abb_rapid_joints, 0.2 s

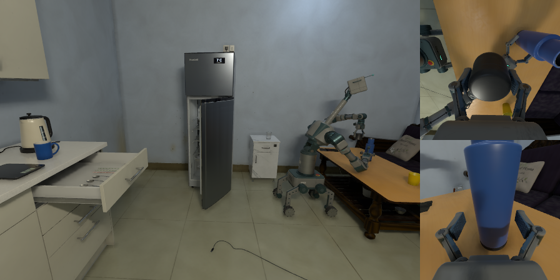R joints 72 13 -56 81 -140 7 -1, 724 116 92, 64 77 -2, 77 -64 1, 96. L joints 140 30 -86 95 107 -100 154, 575 104 286, 0 -1 -100, 100 -6 0, 71. Torso joints 21. Base. Camera -1040 -2142 834, 0 97 -26, 100 0 0
T_ROB_R: MoveAbsJ [72.1,12.6,-55.9,80.8,-139.9,6.8,-1.4], vmax, fine, tool0;
T_ROB_R: g_MoveTo 95.7;
T_ROB_L: MoveAbsJ [140.0,30.4,-86.4,95.4,107.4,-100.5,153.7], vmax, fine, tool0;
T_ROB_L: g_MoveTo 71.1;
Set_torso [21.3];
Set_base [0.0,0.0,0.0];

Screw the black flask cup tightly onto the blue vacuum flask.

T_ROB_R: MoveAbsJ [72.2,12.6,-55.9,80.9,-140.3,7.0,-0.8], vmax, fine, tool0;
T_ROB_L: MoveAbsJ [140.0,30.5,-86.4,95.5,107.3,-100.5,153.6], vmax, fine, tool0;
T_ROB_L: g_MoveTo 61.7;
Set_base [0.0,0.1,0.0];
